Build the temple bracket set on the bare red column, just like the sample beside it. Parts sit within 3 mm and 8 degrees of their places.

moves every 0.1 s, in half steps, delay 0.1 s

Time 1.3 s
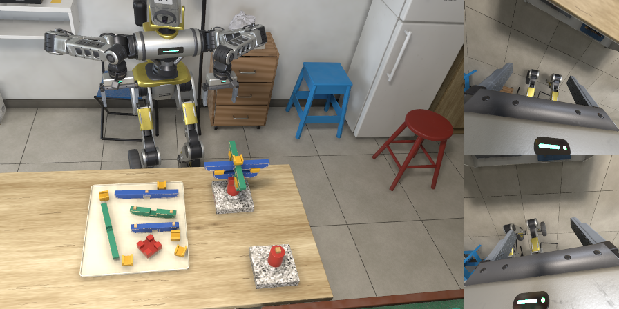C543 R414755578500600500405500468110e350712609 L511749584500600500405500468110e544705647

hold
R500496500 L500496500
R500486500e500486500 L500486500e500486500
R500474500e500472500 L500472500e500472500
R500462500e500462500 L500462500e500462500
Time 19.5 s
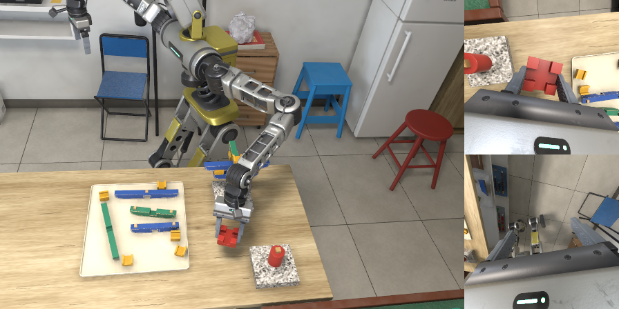C543 R373717617500600500446500584110e388675686 L525767434495594467401501516057e564697512

L613480490500468500500e521500527
L611484491500470500500e518502525
L603496491499478499500
L586506492500484497500
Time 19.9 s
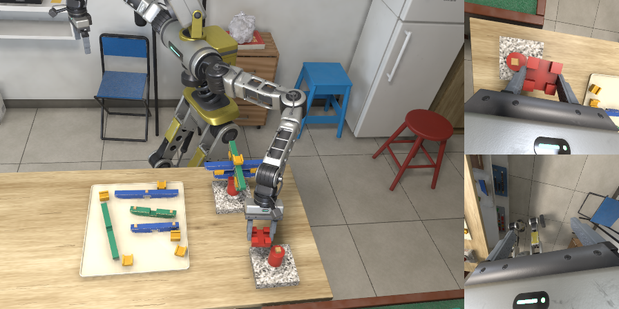C543 R373717617500600500446500584110e388674686 L550762432502594466400500493057e569696518

L554516495
L524524498500498500500
L507516498
hold
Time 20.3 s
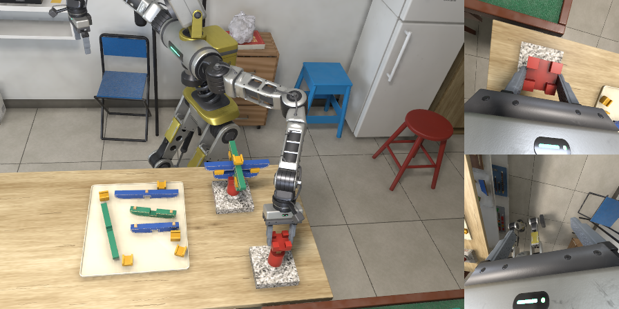C543 R373717617500600500446500584110e388674686 L563766431505594467401501486057e569697518

L499500501
hold
L500500500
hold
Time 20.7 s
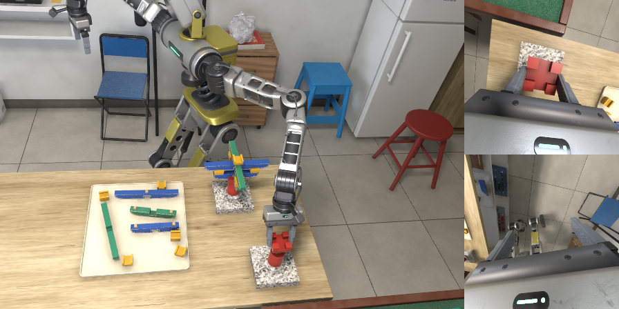C543 R373717617500600500446500584110e388674686 L562766431505594467401501486057e569697518

hold
L500506497
L501512496
L500512497
L500510500
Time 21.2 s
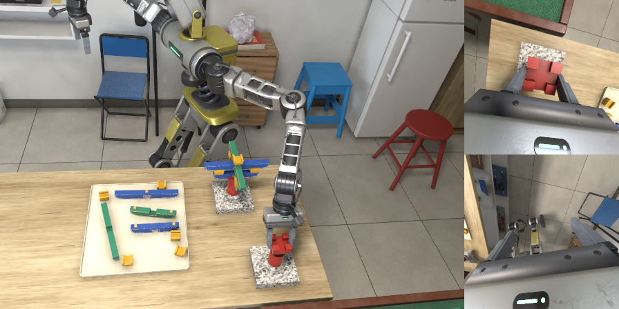C543 R373717617500600500446500584110e388674686 L563768430506594467401501486057e569697518

L500508500
L500510500
L500512500
L500512500
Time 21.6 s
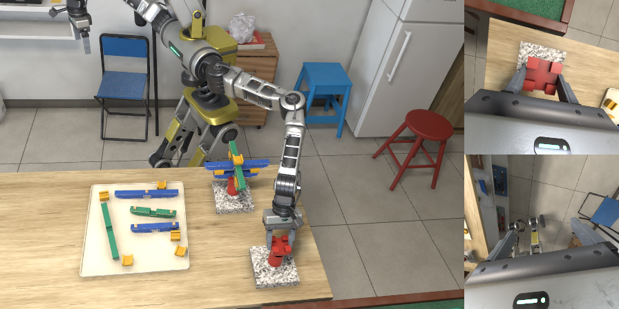C543 R373717617500600500446500584110e388674686 L563770430505594467401501486057e569698517

L500510500
L500506500
L500502500
hold
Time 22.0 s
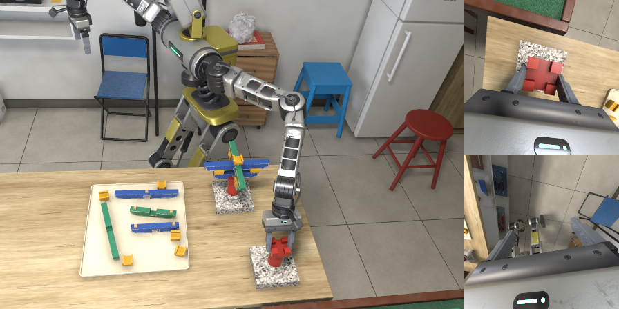C543 R373717617500600500446500584110e388674686 L563772430505594467401501486057e568698517

hold
hold
hold
L500500500500500500510
L500500500500500500509
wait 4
L500484500
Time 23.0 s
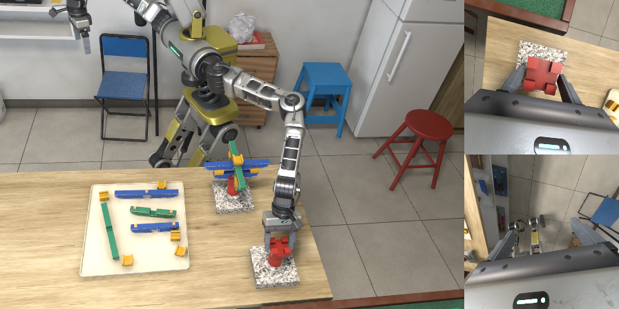C543 R373717617500600500446500584110e388674686 L563772430505594467401501486066e568698517

L500462500
L496436502
L486418506500504500500
L461424516500516500500
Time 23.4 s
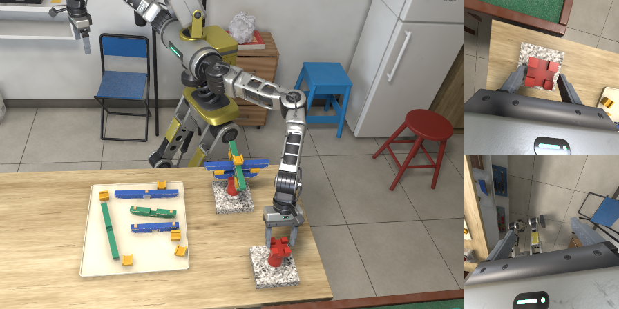C543 R373717617500600500446500584110e388674686 L562764430505594467401501486066e569696518

L435442527501526499500
L421466530500532500500
L419486532500536500468
L419498532500538500500
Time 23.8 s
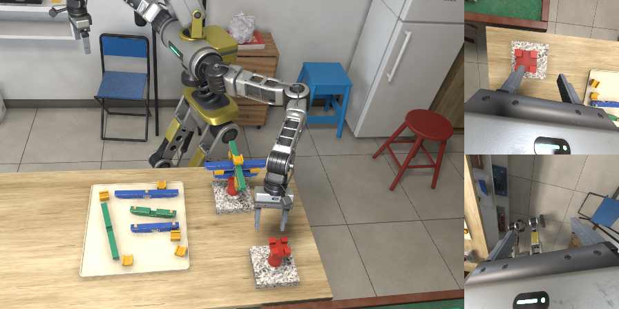C543 R373717617500600500446500584110e388674686 L550751435500594466400501503066e571692522

L418504533500538500500e503510503
L418510533501538501500
L421514533501538501500
L421516533501538501500
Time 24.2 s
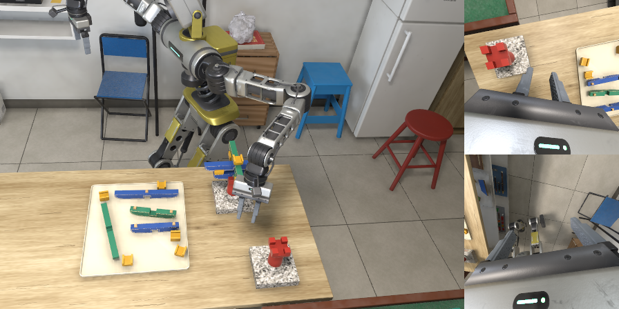C543 R373717617500600500446500584110e388675686 L530752443490594468406501534034e572694523

L421518533500538500500
L421520533500538500500
L422522532501536501500
L422522532501536501500
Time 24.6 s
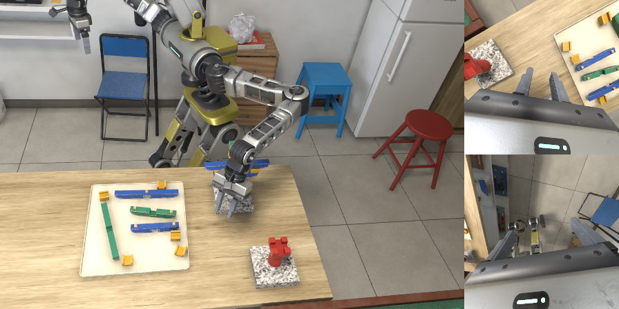C543 R373717617500600500446500584110e388675686 L515755450482594472418501557034e570694521

L424524533500538500500
L425526534500538500500
L425526534501538501500
L424528533501538501500
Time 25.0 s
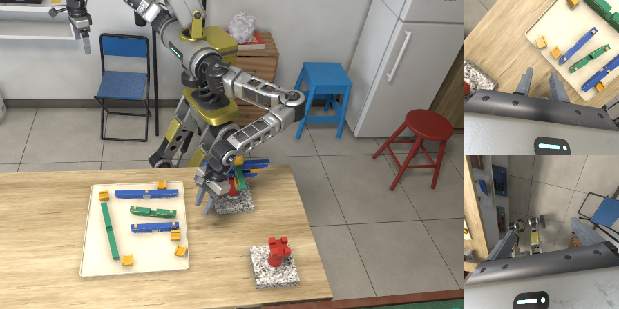C543 R373717617500600500446500584110e388675686 L498761457475594478436501577034e566696515

L425528531500536500500
L426530533500536500500
L428532534500538500500
L428532534500538500500
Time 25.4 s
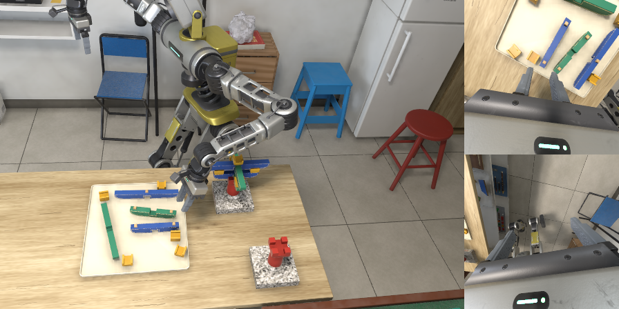C543 R373717617500600500446500584110e388675686 L482767464470594487460500592034e559698507

L428534531501538501500
L428536531501536501500
L428538531500534500500
L429542533499530501500
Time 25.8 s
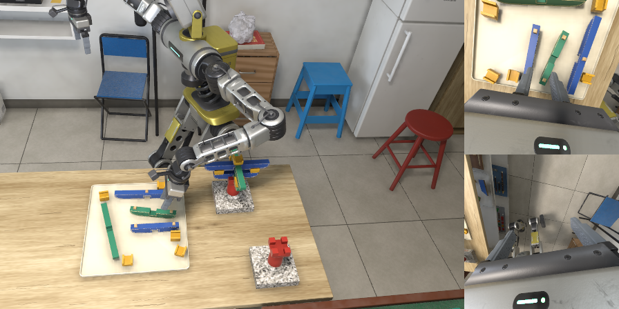C543 R373717617500600500446500584110e388675686 L466775471467594496488500599034e549703498

L435546530500520500500
L458544519500510500500
L482536508
L496520502
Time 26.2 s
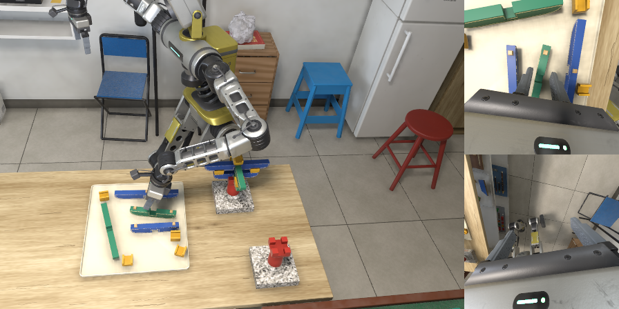C543 R372717617500600500446500584110e388675686 L453784477467594502504500600034e538709492

hold
hold
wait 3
L501508501
L503520500
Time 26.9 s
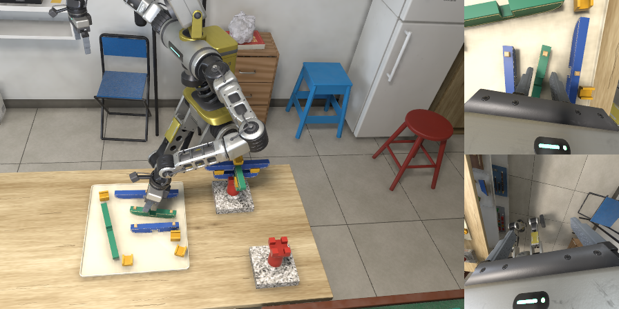C543 R373717617500600500446500584110e388675686 L452787477466594501504500600034e537709492

L503526500
L500526500
L500522500
L500518500
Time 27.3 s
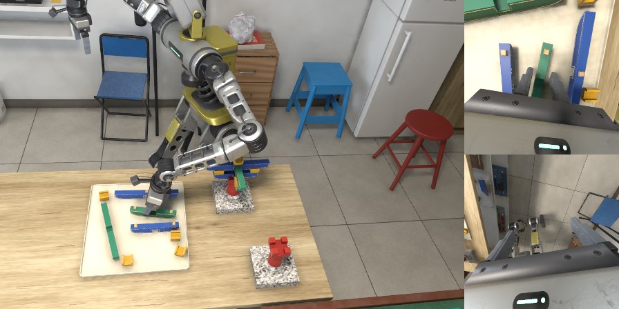C543 R373717617500600500446500584110e388675686 L453791477466594502504500600034e536711491

L500510500
hold
hold
L500498500500500500466
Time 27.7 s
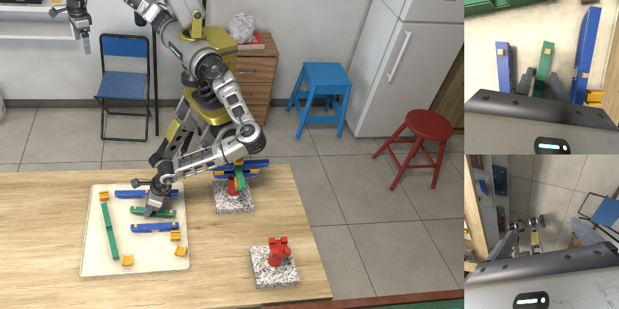C543 R373717617500600500446500584110e388675686 L453794477466594501504500600034e535711491

hold
hold
L500500500
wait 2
L500486500
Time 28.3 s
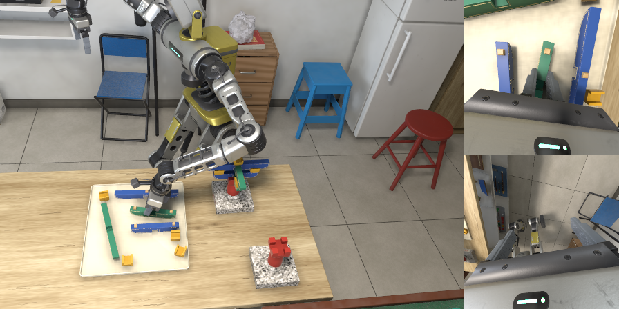C543 R373717617500600500446500584110e388675686 L453794477466594501504500600019e535711491

L504468498
L524450489500494500500
L546442477500488500500
L561444469500478500500
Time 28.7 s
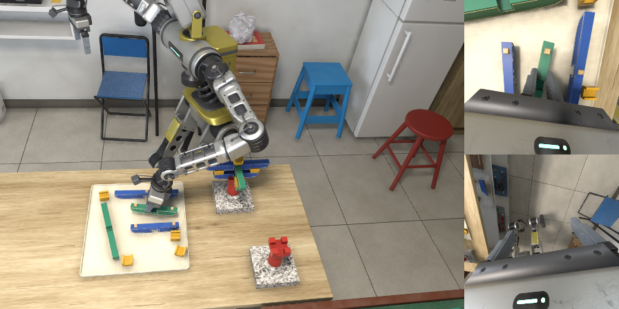C543 R372717617500600500446500584110e388675686 L455788476466594501502500600019e538709492

L569452466500470500500
L571458465500464500500
L569462466500464500500e550482535
L568464465500464500500e548488536
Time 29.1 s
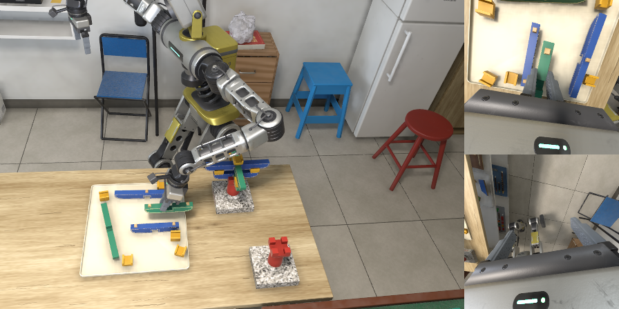C543 R373717617500600500446500584110e388675686 L469777469467594494482500598019e551702499

L569466466500464500500
L569466466500464500500
L571470467501464499500
L571470465501464499500
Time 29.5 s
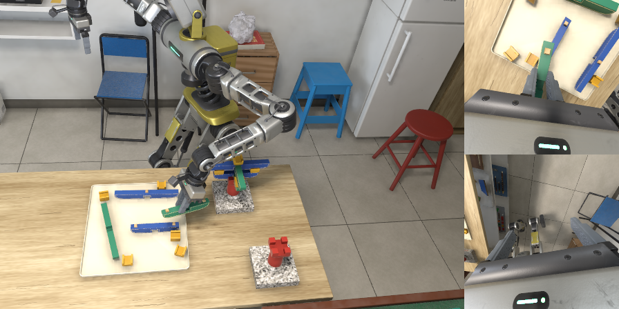C543 R373717617500600500446500584110e388674686 L484769462470594485456500590019e560699507

L572470463500464500500
L574470464499464499500
L572472466499464499500e522494529
L572474466500464500500e518496525
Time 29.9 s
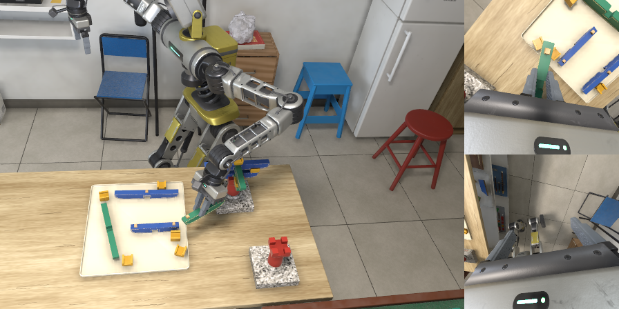C543 R373717617500600500446500584110e388675686 L500762454475594477433500574019e566696514

L574474464500464500500e517496523
L575474466500464500500
L574476464500464500500
L576478464501464499500
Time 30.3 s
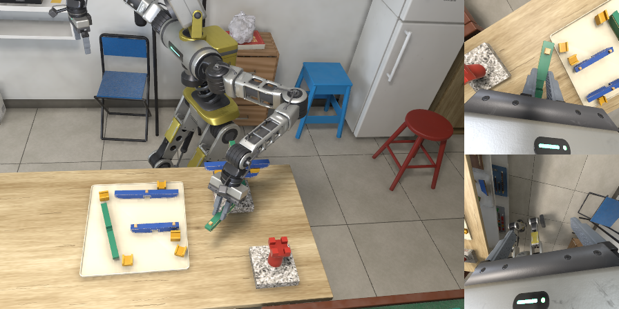C543 R373717617500600500446500584110e388675686 L516757447482594472416500553019e569695519

L576480464500464497500
L575482466499462499500
L576484467500462500500
L578486466500464500500
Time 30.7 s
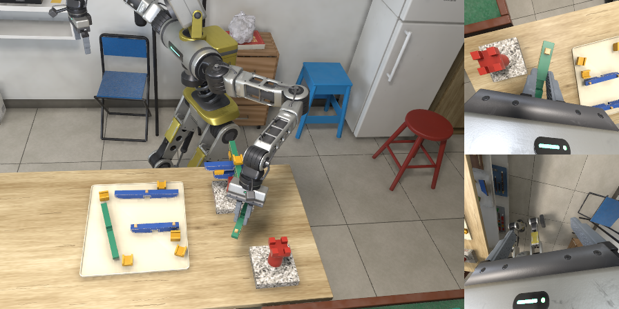C543 R373717617500600500446500584110e388675686 L532752439491594468404500528019e570693520

L578488466499464499500
L579494464499464499500
L579502464500466500500
L575520466500472500500
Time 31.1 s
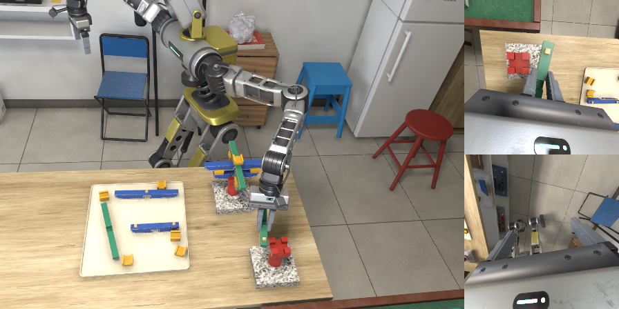C543 R373717617500600500446500584110e388675686 L550750431500594467400500501019e569693519

L565534470499480499500
L539538481499490499500
L515534492
L503520500
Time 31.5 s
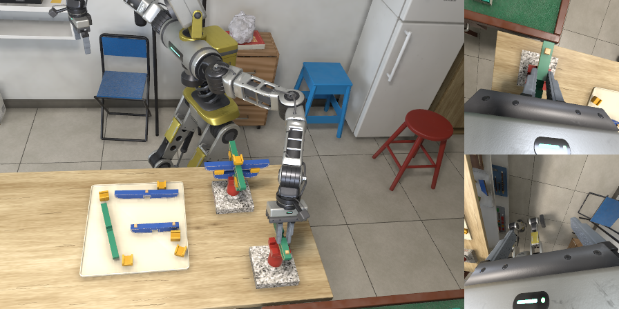C543 R373717617500600500446500584110e388675686 L563756425505594467401500485019e567695515

hold
hold
hold
hold
L500504500
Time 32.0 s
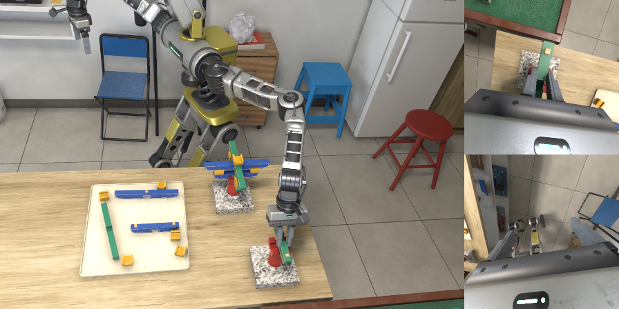C543 R373717617500600500446500584110e388675686 L563759425506594467401501485019e566696515

L500508500
L499510499
L500508500
L500508500
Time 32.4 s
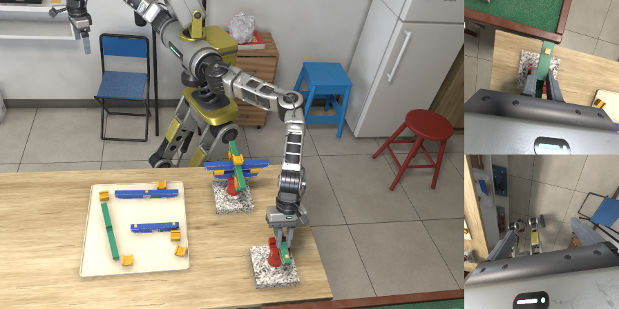C543 R373717617500600500446500584110e388675686 L563760425506594467401501485019e566696514

L500510500
L500514500
L500516500
L499512501
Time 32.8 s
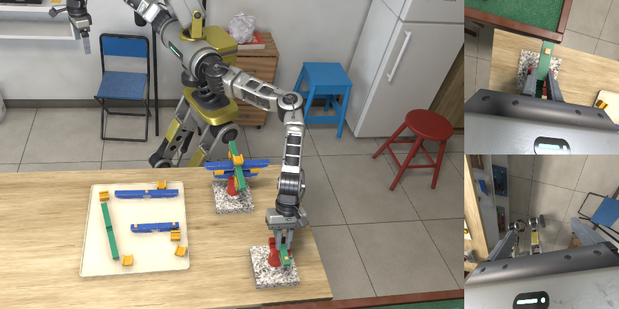C543 R373717617500600500446500584110e388675686 L564763425506594467401501485019e566696514

L499506501
L500502500
hold
hold
hold
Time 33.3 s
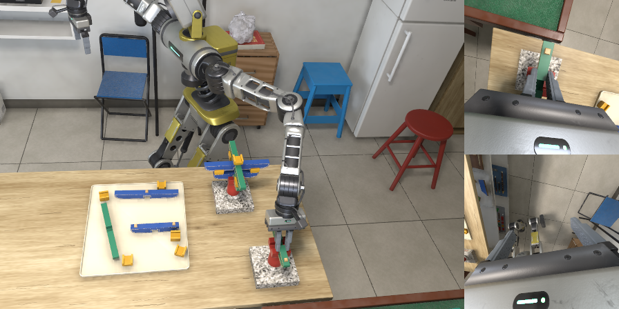C543 R373717617500600500446500584110e388675686 L563764425506594467401501485019e566697514

hold
L500500500500500500510
L500500500500500500509
hold
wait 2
